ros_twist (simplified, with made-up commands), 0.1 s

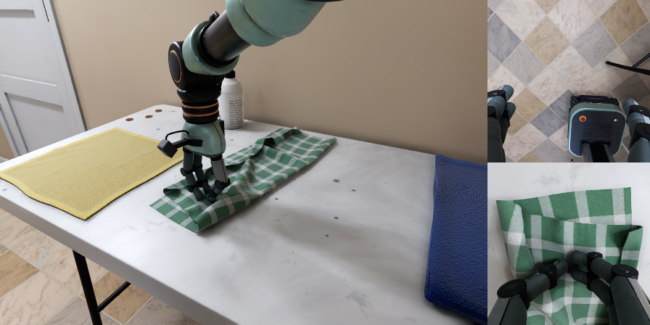R 311 -478 757, -1 0 -100, 83 55 -1, 3, tips 0 -10 144, 12 10 146, -12 10 146. L 544 237 759, 0 0 -100, 0 -100 0, 126, tips 0 75 145, 12 -74 147, -12 -74 147. Camera -177 -426 1078, 86 -22 -47, -25 -97 -2

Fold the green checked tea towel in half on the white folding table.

right_twist: {linear: {x: -0.077, y: 0.032, z: 0.000}, angular: {x: -0.04, y: 0.12, z: 0.20}}
right_gripper: {position: 0.005}
right_thumb: {thumb_x: 0.000, thumb_y: 0.000, thumb_z: 0.000}
right_index: {index_x: 0.000, index_y: 0.000, index_z: 0.000}
right_middle: {middle_x: 0.000, middle_y: 0.000, middle_z: 0.000}
left_twist: {linear: {x: 0.000, y: 0.000, z: 0.000}, angular: {x: 0.00, y: 0.00, z: 0.00}}
left_gripper: {position: 0.126}
left_thumb: {thumb_x: 0.000, thumb_y: 0.000, thumb_z: 0.000}
left_index: {index_x: 0.000, index_y: 0.000, index_z: 0.000}
left_middle: {middle_x: 0.000, middle_y: 0.000, middle_z: 0.000}
